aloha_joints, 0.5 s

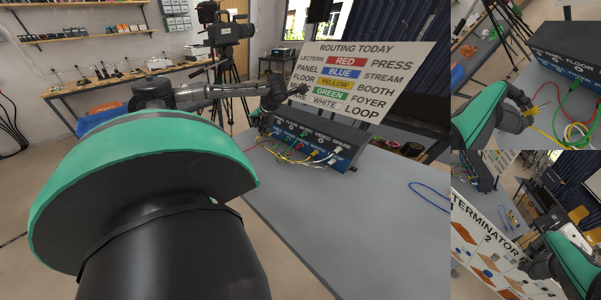R joints 137 45 -123 54 -42 80 141, 582 -330 372, -6 0 -100, 71 70 -4, 0, tips 16 40 125, 22 52 126, 4 51 123, -13 48 122, -27 49 108. L joints 69 97 -65 115 62 -92 105, 384 520 131, 4 -11 -99, -8 -99 10, 9, tips 14 -33 125, 24 -56 126, 6 -58 125, -10 -42 56, -22 -41 51. Torso joints 274. Base. Head 69 37. Camera 72 81 479, 23 74 -63, 93 -36 -9
[1.204, 1.701, -1.141, 2.011, 1.076, -1.614, 1.828, 0.10, 0.014, -0.033, 0.125, 0.024, -0.056, 0.126, 0.006, -0.058, 0.125, -0.010, -0.042, 0.056, -0.022, -0.041, 0.051, 2.393, 0.779, -2.148, 0.938, -0.740, 1.399, 2.469, 0.00, 0.016, 0.040, 0.125, 0.022, 0.052, 0.126, 0.004, 0.051, 0.123, -0.013, 0.048, 0.122, -0.027, 0.049, 0.108, 0.274, 0.000, 0.000, 0.000, 1.204, 0.652]

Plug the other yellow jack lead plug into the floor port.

[1.205, 1.465, -1.091, 1.788, 1.049, -1.829, 2.057, 0.00, 0.017, -0.055, 0.116, 0.022, -0.046, 0.122, 0.006, -0.049, 0.120, -0.010, -0.042, 0.057, -0.021, -0.041, 0.051, 2.397, 0.780, -2.148, 0.943, -0.741, 1.399, 2.472, 0.00, 0.016, 0.073, 0.108, 0.018, 0.029, 0.113, 0.005, 0.043, 0.118, -0.012, 0.042, 0.119, -0.027, 0.049, 0.108, 0.274, 0.000, 0.000, 0.000, 1.203, 0.651]
